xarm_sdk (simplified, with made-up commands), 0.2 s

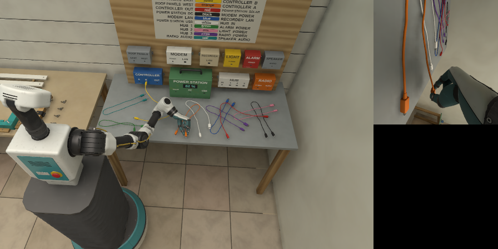R 370 -561 867, -76 -19 -62, 21 -98 3, 1, tips 14 36 124, 16 58 126, 6 45 63, -10 43 56, -22 42 51. Base. Camera -545 -595 2168, 60 2 -80, 5 -100 1
arm.set_servo_cartesian([369.6, -560.6, 867.0, 177.0, 51.4, 10.0])
arm.set_gripper_position(7)
arm.move_thumb(14.2, 35.9, 124.4)
arm.move_index(16.3, 58.0, 126.4)
arm.move_middle(6.5, 45.4, 62.9)
arm.move_ring(-9.7, 42.7, 55.9)
arm.move_little(-22.0, 41.7, 50.9)
base.move(0.0, 0.0, 0.0)

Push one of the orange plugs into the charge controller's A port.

arm.set_servo_cartesian([384.7, -569.9, 897.4, 175.2, 52.9, 11.8])
arm.set_gripper_position(0)
arm.move_thumb(16.0, 45.3, 121.6)
arm.move_index(17.6, 48.0, 123.4)
arm.move_middle(6.4, 45.1, 63.0)
arm.move_ring(-9.9, 42.3, 56.0)
arm.move_little(-21.7, 41.7, 50.8)
base.move(0.1, 0.1, 0.0)
